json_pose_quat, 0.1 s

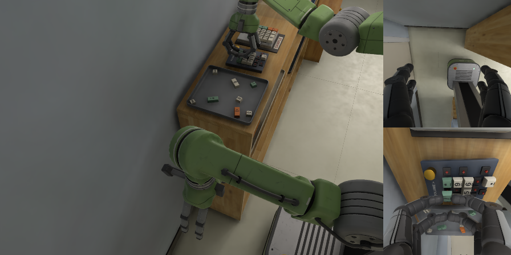R 525 -287 47, 1 30 -95, -100 -3 -2, 12, tips 18 -13 131, 18 15 131, -18 6 130, -18 -7 130. L 419 242 63, 0 0 -100, 0 -100 0, 126, tips 18 74 147, 18 -74 147, -18 -74 147, -18 74 147. Base. Camera 284 452 749, 31 -48 -82, -90 -43 -9
{"right": {"position": [0.525, -0.287, 0.047], "rotation": [0.113, -0.711, 0.687, 0.102], "gripper": 0.012, "thumb": [0.018, -0.013, 0.131], "index": [0.018, 0.015, 0.131], "middle": [-0.018, 0.006, 0.130], "ring": [-0.018, -0.007, 0.130]}, "left": {"position": [0.419, 0.242, 0.063], "rotation": [0.000, -1.000, 0.000, 0.001], "gripper": 0.126, "thumb": [0.018, 0.074, 0.147], "index": [0.018, -0.074, 0.147], "middle": [-0.018, -0.074, 0.147], "ring": [-0.018, 0.074, 0.147]}, "base": [0.000, 0.000, 0.000]}

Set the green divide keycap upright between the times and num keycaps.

{"right": {"position": [0.525, -0.287, 0.039], "rotation": [0.117, -0.708, 0.689, 0.100], "gripper": 0.000, "thumb": [0.018, -0.011, 0.129], "index": [0.018, 0.010, 0.129], "middle": [-0.018, 0.004, 0.129], "ring": [-0.018, -0.004, 0.129]}}
